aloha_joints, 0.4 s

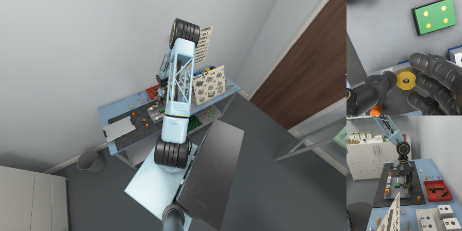R joints 69 52 22 105 -36 30 -65, 451 -511 83, 0 0 -100, 76 65 0, 24, tips 0 -22 176, 30 15 177, 0 25 179, -30 16 177. Torso joints 627. Base. Camera -24 140 968, 28 -50 -82, -87 -50 0
[1.211, 0.907, 0.379, 1.837, -0.620, 0.517, -1.127, 0.15, 0.000, -0.022, 0.176, 0.030, 0.015, 0.177, 0.000, 0.025, 0.179, -0.030, 0.016, 0.177, 0.627, 0.000, 0.000, 0.000]

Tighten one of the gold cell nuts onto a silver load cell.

[1.060, 0.871, 0.186, 1.840, -0.325, 0.461, -0.472, 0.06, 0.000, -0.015, 0.173, 0.030, 0.015, 0.177, 0.000, 0.016, 0.176, -0.030, 0.017, 0.177, 0.626, 0.000, 0.000, 0.000]
